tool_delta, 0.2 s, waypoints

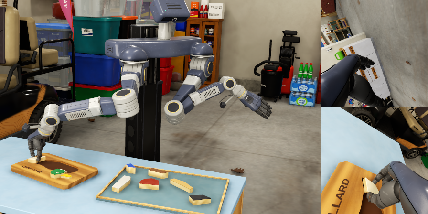R -504 665 1652, 0 100 0, -72 0 69, 11, tips 15 29 124, 15 65 125, 7 45 63, -10 43 56, -22 42 51. L 516 540 2062, 54 50 67, -63 -29 72, 96, tips 15 12 123, 21 -106 124, 4 -106 125, -13 -107 122, -28 -104 102. Base. Camera 706, 1 25 97, 100 -3 0

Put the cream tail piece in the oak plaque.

R504504503500500497489t501512496i502488496m500500500r500499500l501500500 L500500500 B500500500
